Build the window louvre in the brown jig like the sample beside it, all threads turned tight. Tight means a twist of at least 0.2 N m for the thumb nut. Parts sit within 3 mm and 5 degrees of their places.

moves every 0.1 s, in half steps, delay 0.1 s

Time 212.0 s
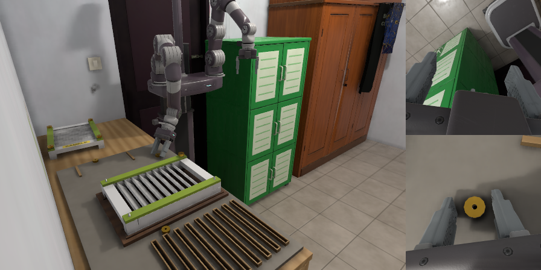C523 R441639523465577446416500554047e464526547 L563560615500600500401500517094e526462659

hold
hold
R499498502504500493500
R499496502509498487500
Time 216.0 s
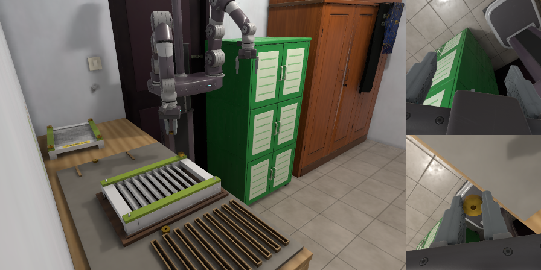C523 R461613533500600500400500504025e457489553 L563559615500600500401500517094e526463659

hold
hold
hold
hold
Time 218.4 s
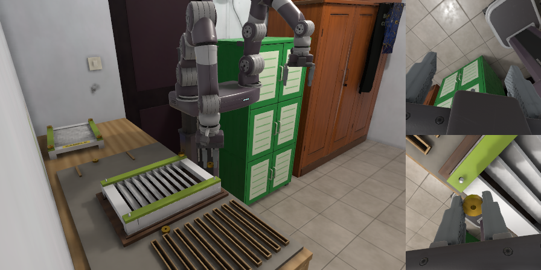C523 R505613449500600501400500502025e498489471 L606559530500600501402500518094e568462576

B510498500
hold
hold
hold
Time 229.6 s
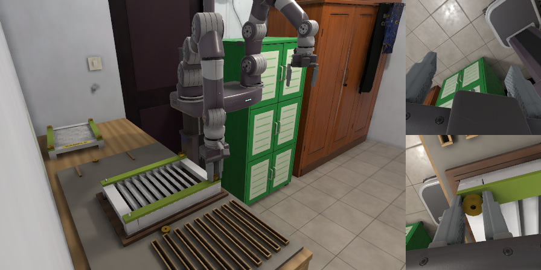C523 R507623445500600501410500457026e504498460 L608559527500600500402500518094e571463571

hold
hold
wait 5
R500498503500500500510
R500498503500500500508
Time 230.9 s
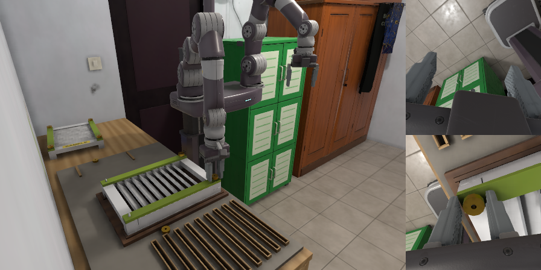C523 R508623445500600501413500451034e504497460 L608559527500600500402500518094e571463571

R499498502500394500500
R499498502500384500500
R499498502500382500500
R500498503500384500500
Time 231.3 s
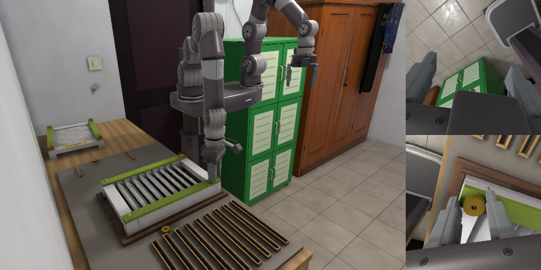C523 R508623445499600501469500405034e504497460 L608559527500600500402500518094e571463571

R500498503500384500500
R499498502500382500500
R499498502500382500500
R499498502500382500500
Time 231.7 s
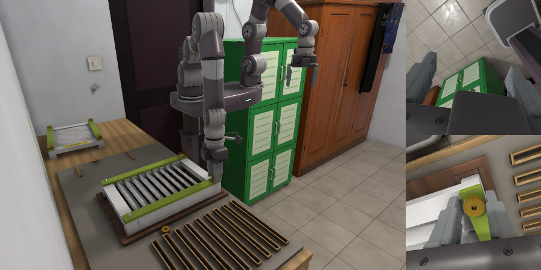C523 R508623445500600500564501423034e504497460 L608559527500600500402500518094e571463571

R499500502500382500500
R500500503500382500500
R500498503500384500500
R499498502500384500500
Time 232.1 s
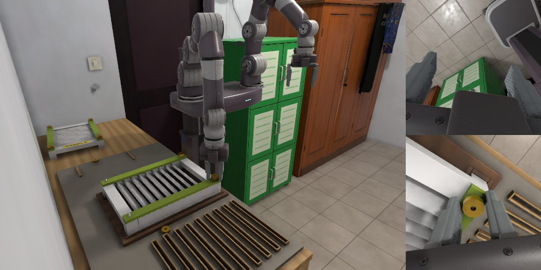C523 R508623445500600500600500503034e504498460 L608559527500600500402500518094e571463571

R499498502500382500500
R499498502500382500500
R500498503499382502500
R500498503499382502500
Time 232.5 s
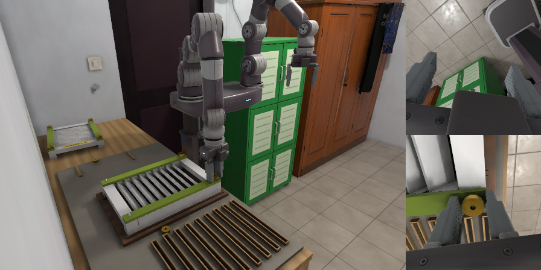C523 R507623445500600501569499573034e503498460 L608559527500600500402500518094e571463571

R500498503500384500500
R499498502500384500500
R499498502500382500500
R500498500500382500500
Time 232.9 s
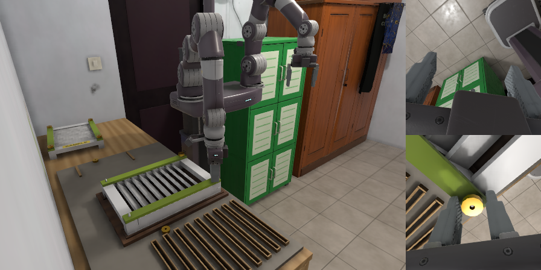C523 R508623446500600501486499599034e503498461 L608559527500600500402500518094e571463571

R500498500499384502500
R500498503499384502500
R499498504500382500500
R499498504500384500500
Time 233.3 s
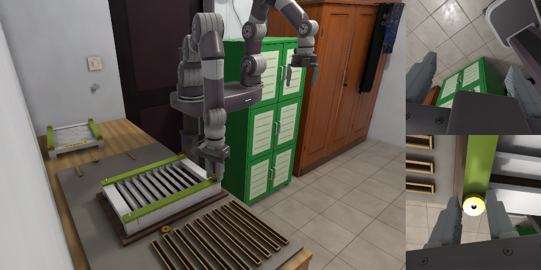C523 R508623445499600501413499550034e504498461 L608559527500600500402500518094e571463571

R499500502500410500466
R499500502500458500500
R500498500500490500500
hold
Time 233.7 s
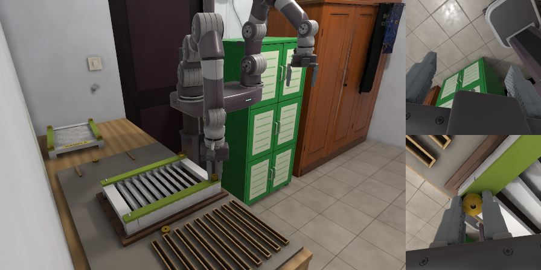C523 R507623446500600501400500500025e504498461 L608559527500600500402500518094e571463571

R500498500498528499500
R500498500498576499500
R500498500500606500500
R499498502500616500500
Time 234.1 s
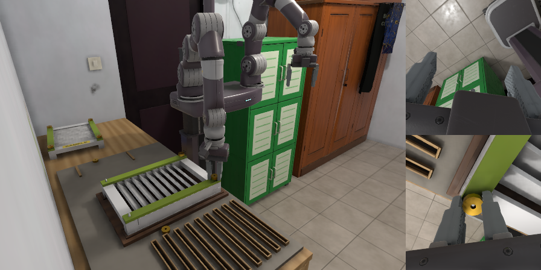C523 R508623445500600501411499546025e504498461 L608559527500600500402500518094e571463571

R499498502500618500500
R499498502500616500500
R499498502500616500500
R497498503500618500500
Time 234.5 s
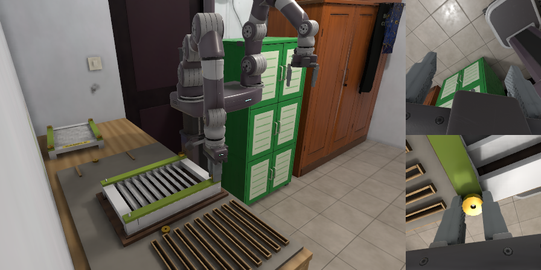C523 R508623445500600501481499598025e504498461 L608559527500600500402500518094e571463571

R497498503500616500500
R497500503500616500500
R499500504500618500500
R499500504500618500500e502500491 Le501502498
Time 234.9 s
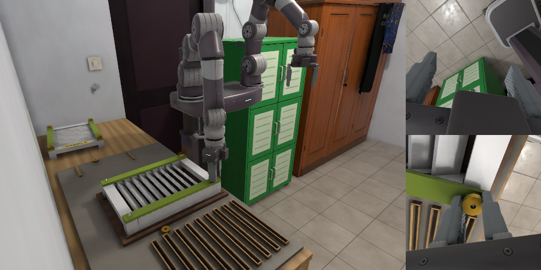C523 R508623445500600501556500583025e503498461 L608559527500600500402500518094e570463571

R499500504500618500500
R499500504500616500500
R500500506500616500500
R500500506501616498500
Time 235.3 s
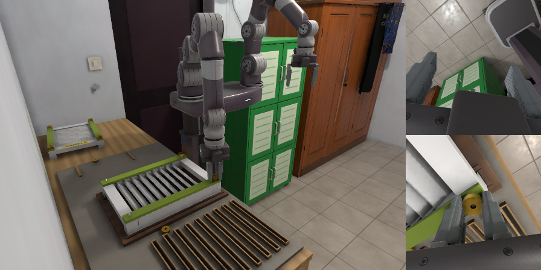C523 R507623445500600500600500496025e504498460 L607559527500600500402500518094e570463571

R500500506501616498500
R500500506500618500500
R500500506500618500500
R502500504501616498500
